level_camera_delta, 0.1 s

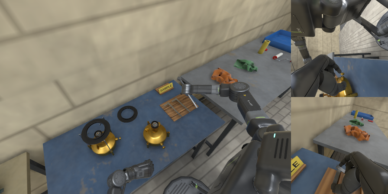R 293 855 823, -22 91 36, 85 -1 53, 34, tips 15 13 124, 15 80 126, 6 44 66, -10 41 59, -21 41 54. L -31 841 242, 18 71 69, -98 6 19, 15, tips 15 -26 124, 15 -67 125, 6 -43 74, -10 -40 66, -21 -39 60. Base. Camera 939, -4 74 67, 100 5 0

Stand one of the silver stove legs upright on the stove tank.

R513457478500500500485t500506499i500493499m500500500r500500500l500500500 L500500500500500500500t500499500i500501500m500500500r500500499l500500500 B500500500
